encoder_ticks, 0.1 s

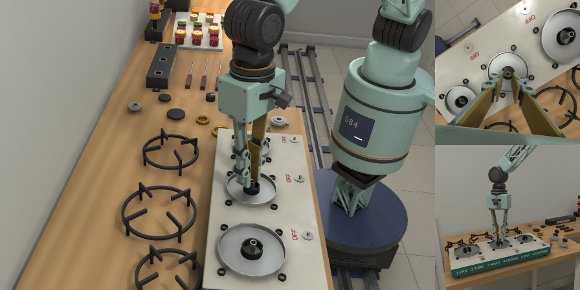R joints -8 37 96 8 47 -95, 820 150 102, -2 10 -99, 99 13 0, 23. Torso joints 28. Base. Camera 1406 683 743, -54 -60 -59, -77 63 7
1954,2472,3138,2141,2585,972,23,28,0,0,2048

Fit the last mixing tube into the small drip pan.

1954,2467,3136,2140,2592,974,23,28,0,0,2048
